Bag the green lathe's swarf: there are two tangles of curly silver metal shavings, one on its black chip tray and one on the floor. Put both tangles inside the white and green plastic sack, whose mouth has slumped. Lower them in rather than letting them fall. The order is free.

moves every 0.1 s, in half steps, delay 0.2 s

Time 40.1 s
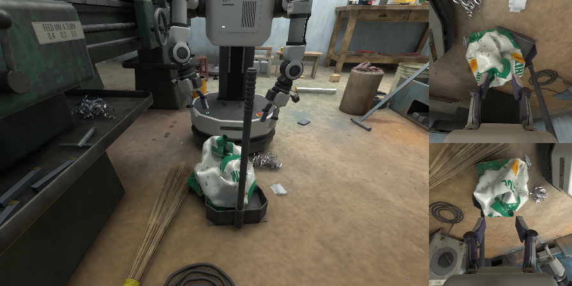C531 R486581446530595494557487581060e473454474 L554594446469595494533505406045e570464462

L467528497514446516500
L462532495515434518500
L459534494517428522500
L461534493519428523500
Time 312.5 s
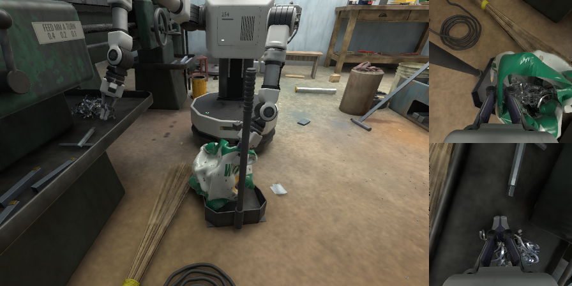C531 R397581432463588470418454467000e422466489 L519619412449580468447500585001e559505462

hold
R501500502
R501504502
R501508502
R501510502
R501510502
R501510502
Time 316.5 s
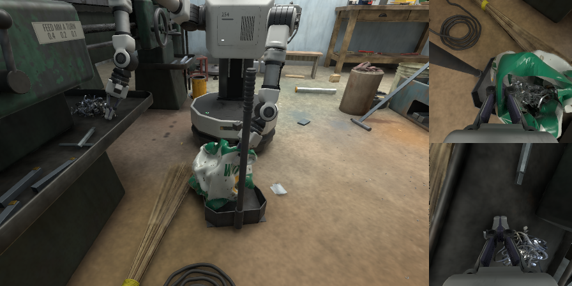C531 R398583441462587469418452467000e418465493 L519619412449580468447500585001e559505462

R506498545
R503498544
R503498544
R503498544
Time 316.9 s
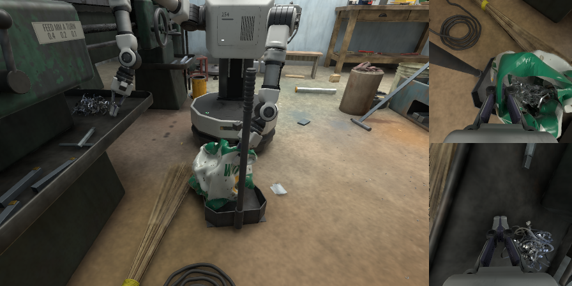C531 R399584449462587469418453467000e414464497 L519619412449580468447500585001e559505462

R503498544
R501498544
R501498544
R501498544
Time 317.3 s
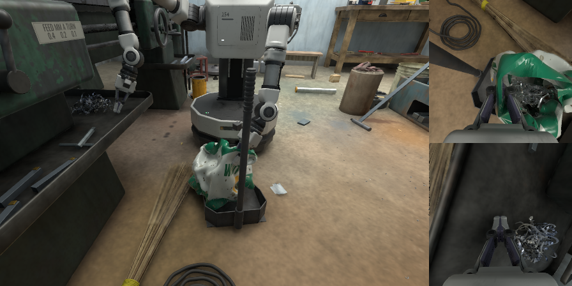C531 R399584456462587469418452467000e408463502 L519619412449580468447500585001e559505462

R503500542
R501498538
R501498525
hold
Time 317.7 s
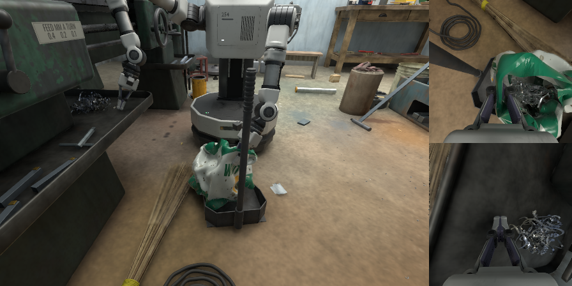C531 R400584464462587469418453467000e402464509 L519619412449580468447500585001e559505462

hold
hold
hold
hold
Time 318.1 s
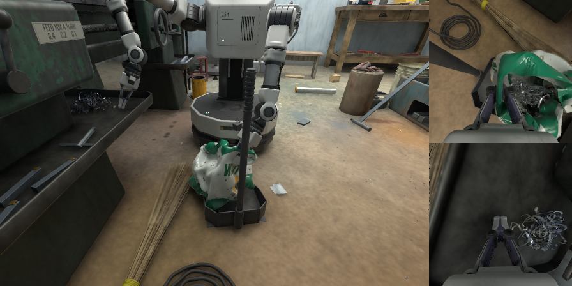C531 R399584466462587469418453467000e400465510 L519619412449580468447500585001e559505462

hold
hold
hold
hold
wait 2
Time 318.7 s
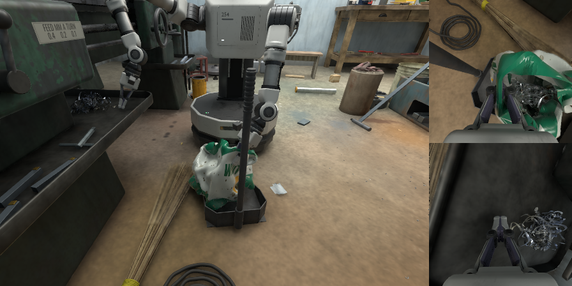C531 R399584466462587469418453467000e400465510 L519619412449580468447500585001e559505462

hold
hold
hold
hold
hold
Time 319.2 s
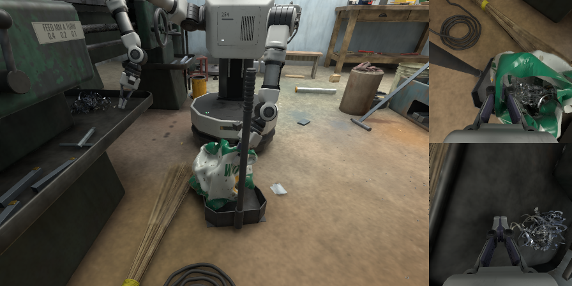C531 R399584466462587469418453467000e401465510 L519619412449580468447500585001e559505462

hold
hold
R502480493
R503462486
R504450482
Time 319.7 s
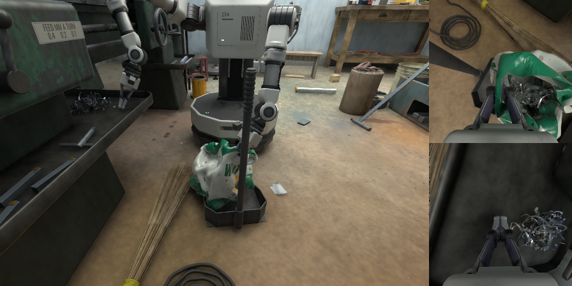C531 R399583466462587469418453467000e401464510 L519619412449580468447500585001e559505462

R503456484
R501470491
R500486496
hold
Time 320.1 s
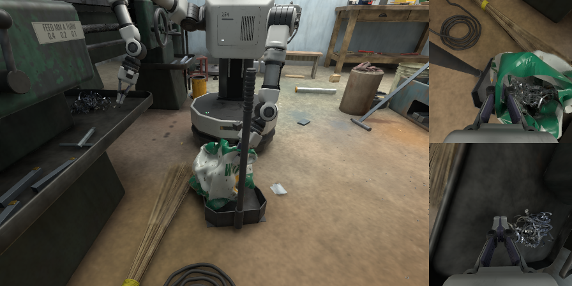C531 R400576463462587469418453467000e402459513 L519619412449580468447500585001e559505462

hold
hold
hold
hold
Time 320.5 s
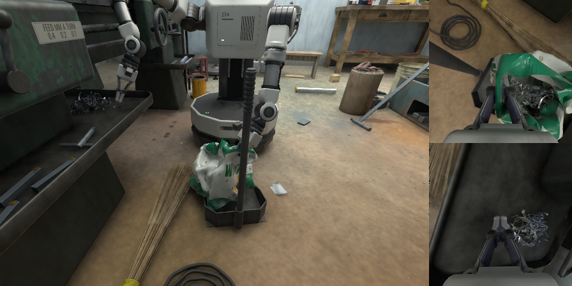C531 R400575463462587469418453467000e402458513 L519619412449580468447500585001e559505462

R494480496500500500540
R487464488498502501540
R481458484492512503540
R480466486489522506540
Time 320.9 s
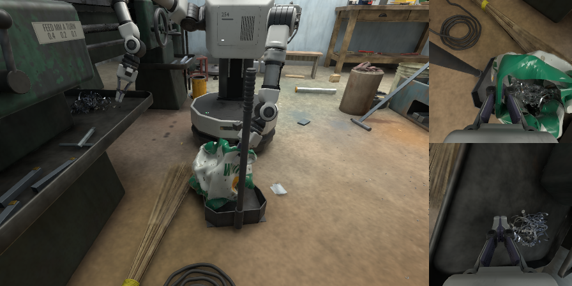C531 R399572462462587469418452467023e401457515 L519619412449580468447500585001e559505462

R481478488488528507540
R482486492486532507540
R483492495484534508519
R485490495485536510500
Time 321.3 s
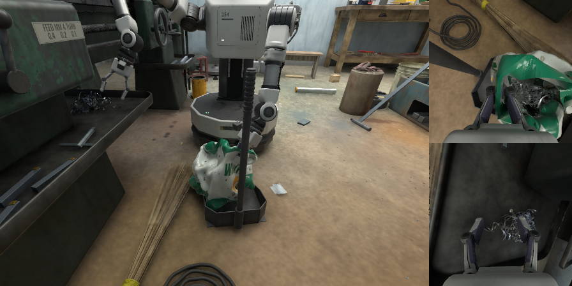C531 R395568459455584469416448482086e404455513 L520619412449580468447500585001e559505462

R485490495485536510500
R485490495485534510500
R483492495484534508500
R483492495484534508500
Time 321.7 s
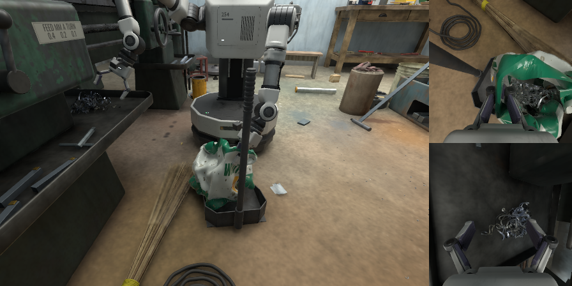C531 R392566458442577474419443510096e410454507 L519619412449580468447500585001e559505462

R485490495484536508500
R485490495485536510500
R485492495486534509500
R483492495486534509500
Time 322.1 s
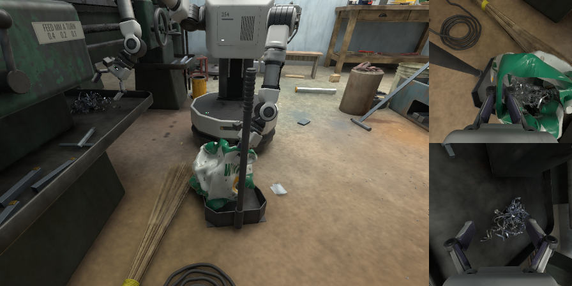C531 R389565457433571480427441535096e416455500 L519619412449580468447500585001e559505462

R486492497486532507500
R488490496486530507500
R490492497489524506500
R493494498493518505500
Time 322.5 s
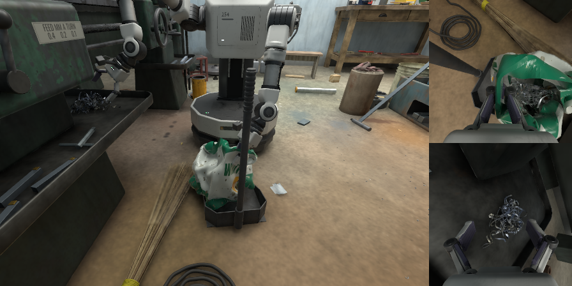C531 R386564456427567488438442553096e421457496 L519619412449580468447500585001e559505462

hold
hold
R501498502498500501500
hold
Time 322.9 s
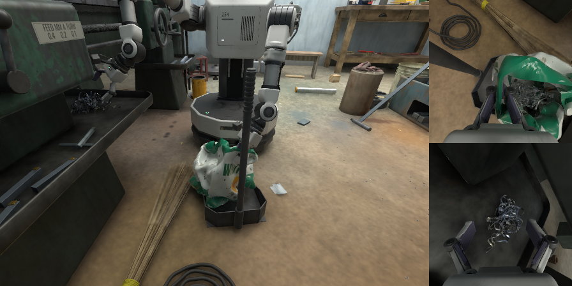C531 R384564455424565493446442561096e423457494 L519619412449580468447500585001e559505462

hold
hold
hold
hold
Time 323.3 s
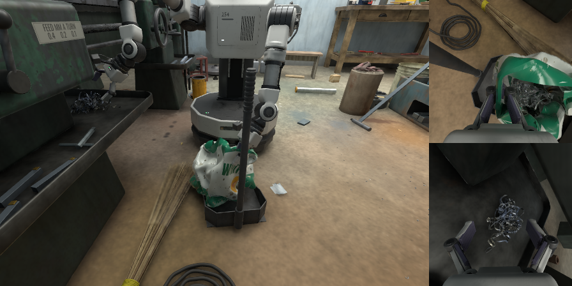C531 R384564455424565493446443561096e423457494 L519619412449580468447500585001e559505462

hold
hold
hold
hold
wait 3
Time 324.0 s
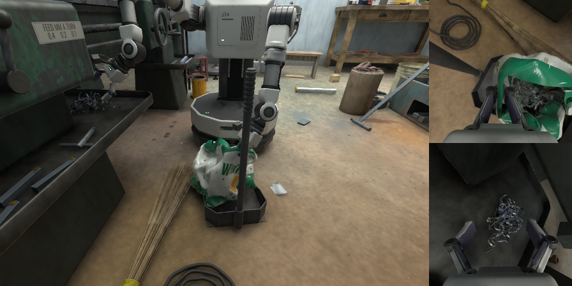C531 R384564456424565493446443561096e422457494 L519619412449580468447500585001e559505462

hold
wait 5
R490504502503504501500
R479514501503508501500
R471522502504512500500
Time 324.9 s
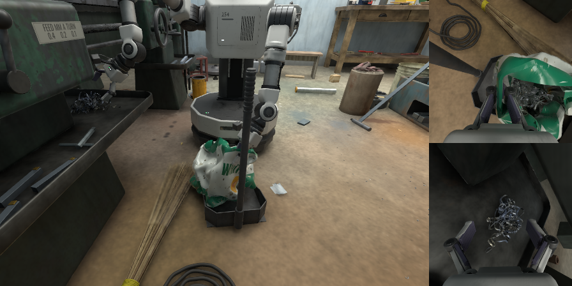C531 R384564456424565493446443561096e422458494 L519619412449580468447500585001e559505462

R469522503504512500500
R471520502505510502500
R477516502503508501500
R488510502
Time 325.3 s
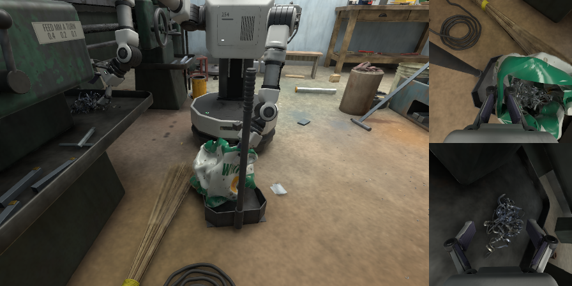C531 R379568456424564500450441563096e421463492 L519619412449580468447500585001e559505462

R496502501500502500500
hold
hold
hold
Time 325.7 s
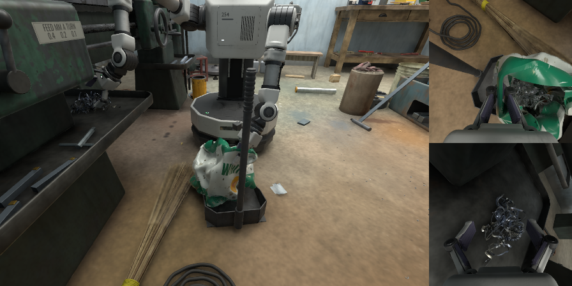C531 R376570456423564503452440564096e420465491 L519619412449580468447500585001e559505462

hold
hold
hold
hold
hold
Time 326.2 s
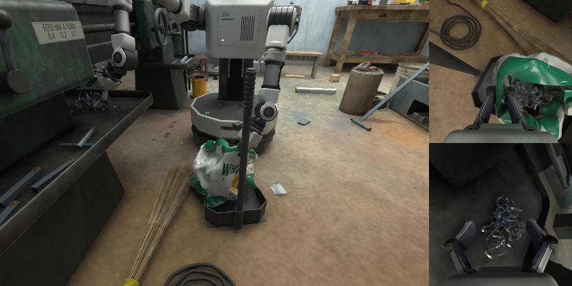C531 R376570456423564503452440564096e420465491 L519619412449580468447500585001e559505462

hold
hold
hold
R499498503
R488502502
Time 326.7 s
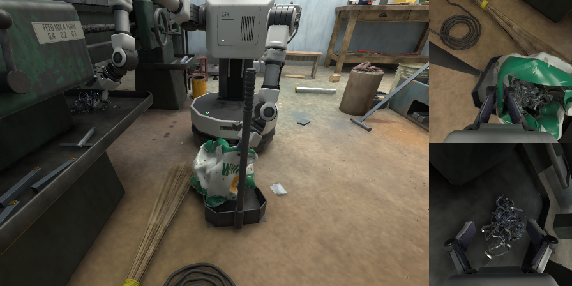C531 R376570456423564503452440564096e420465491 L519619412449580468447500585001e559505462

R480508503
R474510503499502503500
R474510505
R484504504
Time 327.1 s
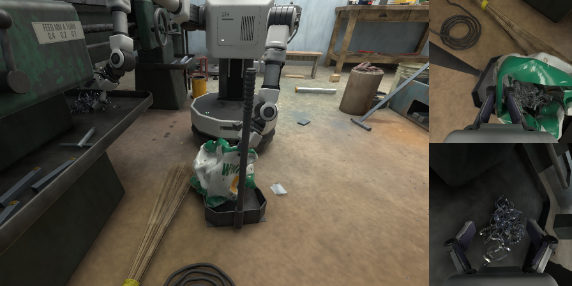C531 R373572456423564504453440564096e418467492 L519619412449580468447500585001e559505462

R494500502
hold
hold
hold
hold
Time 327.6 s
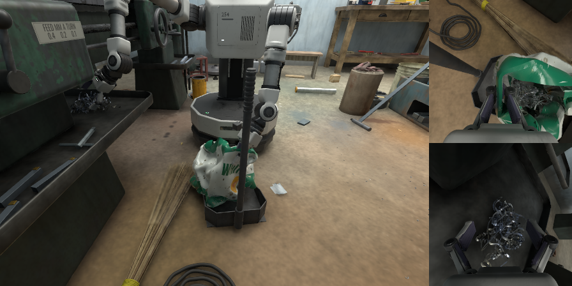C531 R371573456423563504454439565096e416469492 L519619412449580468447500585001e559505462

hold
R501502502
R501506502
R501510502500498500500
R502510499
R503510501
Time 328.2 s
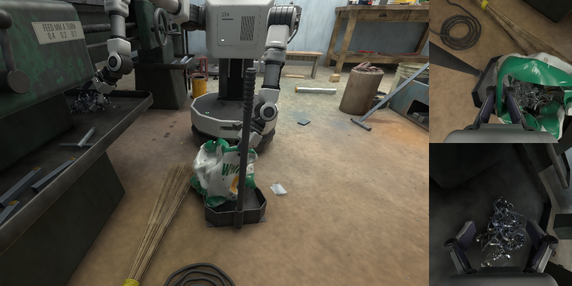C531 R371574456423563503453439565096e417470491 L519619412449580468447500585001e559505462

R502508499
R501510502499500498500
R501510502
R501496502500500500500
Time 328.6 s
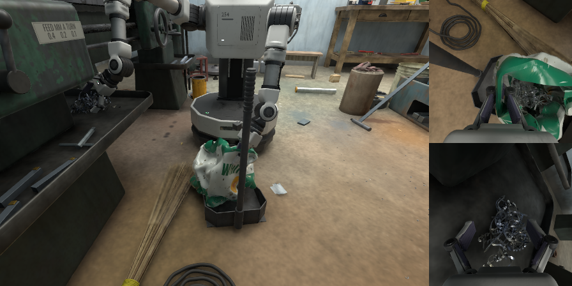C531 R371576456423563503453440564096e417471491 L519619412449580468447500585001e559505462

R501496502
hold
hold
hold
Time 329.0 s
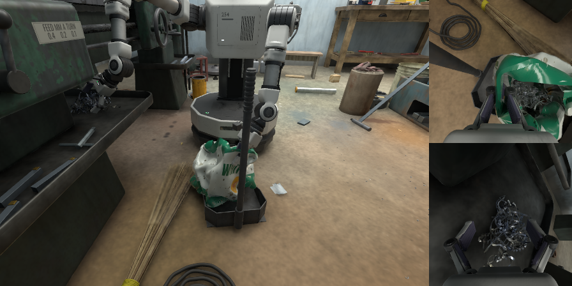C531 R371576456423563503453439564096e417471491 L519619412449580468447500585001e559505462

hold
hold
hold
R503498501
R513498506
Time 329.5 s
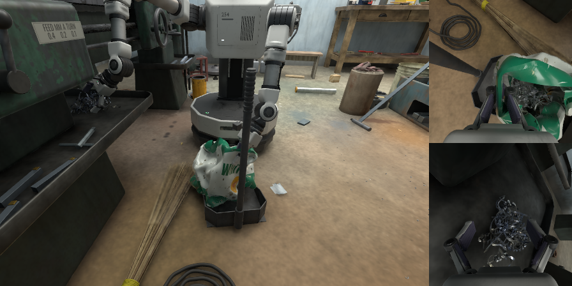C531 R371576456423563503453439564096e417471491 L519619412449580468447500585001e559505462

R526500512
R535500515
R535502515
R537500514
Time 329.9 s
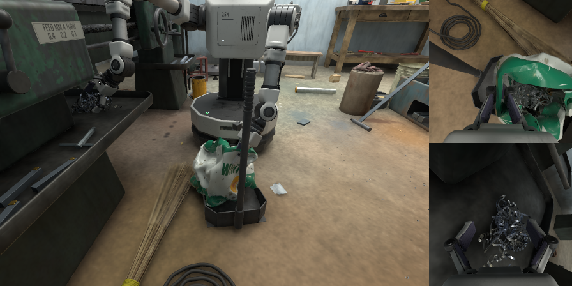C531 R374576457423563503453439564096e419470490 L519619412449580468447500585001e559505462

R538500516
R538500516
R538500516
R538500516
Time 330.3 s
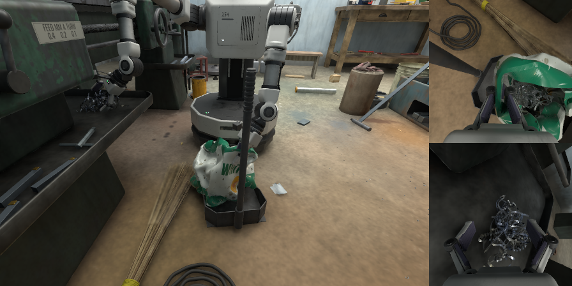C531 R382576460422563503453439564096e423468488 L519619412449580468447500585001e559505462

R535500515
R535500515
R533500513
R525500510
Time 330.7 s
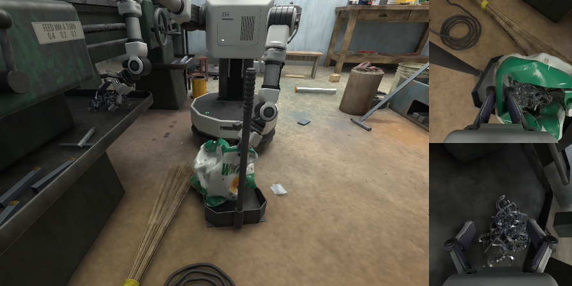C531 R388576463422563503453439564096e428467486 L519619412449580468447500585001e559505462

hold
hold
hold
hold
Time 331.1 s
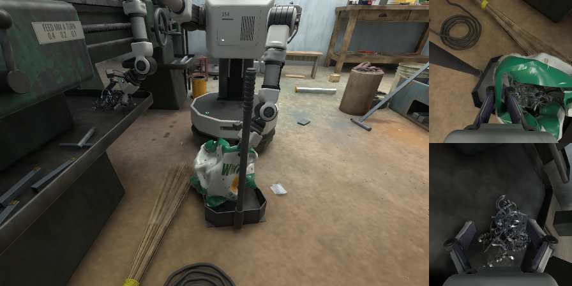C531 R391576464422563503453439564096e430466485 L519619412449580468447500585001e559505462

hold
hold
hold
hold
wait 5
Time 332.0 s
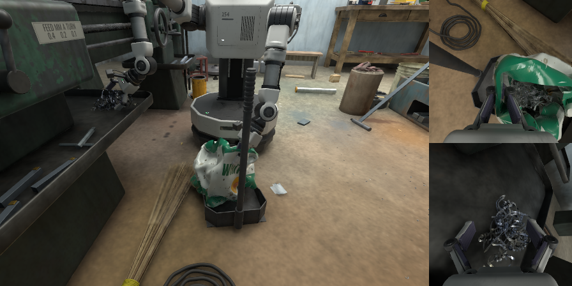C531 R391576464422563503453439564096e430466485 L519619412449580468447500585001e559505462

hold
hold
hold
hold
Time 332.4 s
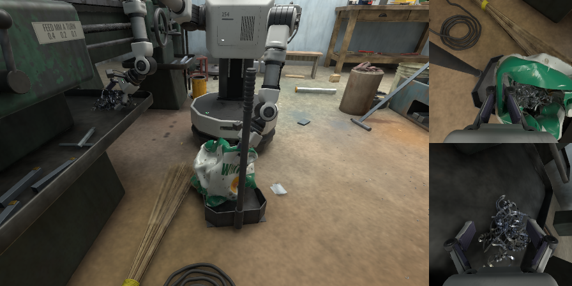C531 R391576464422563503453439564096e430466485 L519619412449580468447500585001e559505462

hold
hold
R503490497500502500500
R502484493499506498500
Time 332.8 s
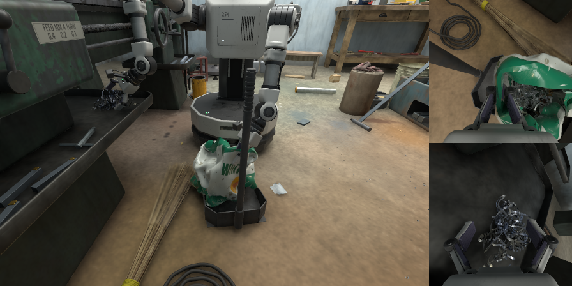C531 R391576464422563503453439564096e430466485 L519619412449580468447500585001e559505462

R495482491500512500500
R489490498500516500500
R484494502501518502500
R484496504503518501500
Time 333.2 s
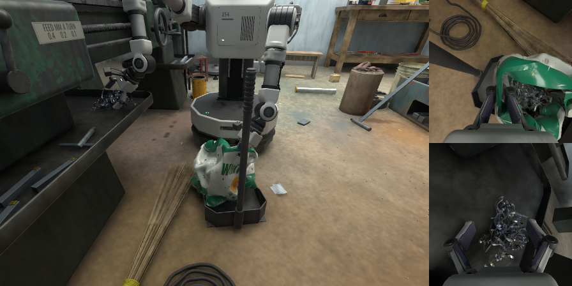C531 R391574463423563509457439566096e431465485 L519619412449580468447500585001e559505462

R484496504503518503500
R484496504503516503500
R484496504501516502500
R484494504501518502500
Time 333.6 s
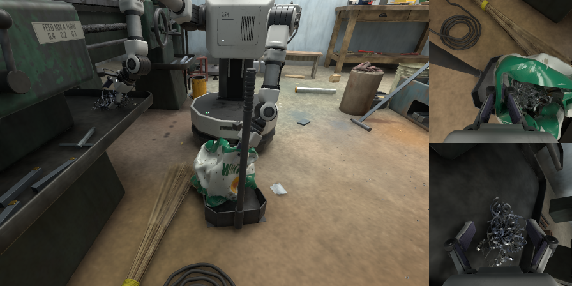C531 R387574464424562519466437570096e430467484 L519619412449580468447500585001e559505462

R484496504503518501500
R484496504503518503500
R486496503503516501500
R488496502501514502500
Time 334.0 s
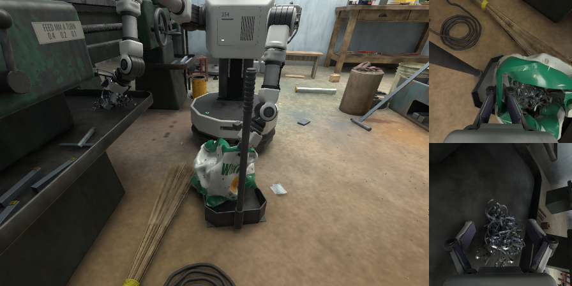C531 R384573464426561528475436572096e428470484 L519619412449580468447500585001e559505462

hold
hold
hold
R501498502500500500500
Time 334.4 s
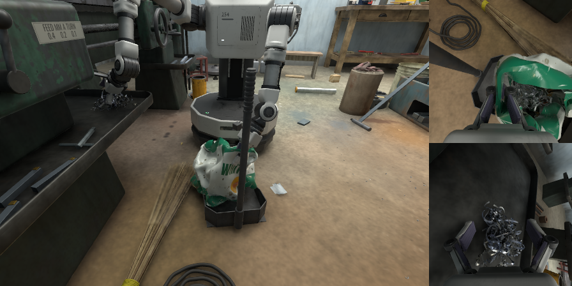C531 R382573464428560533480435574096e428471484 L519619412449580468447500585001e559505462

hold
hold
hold
hold
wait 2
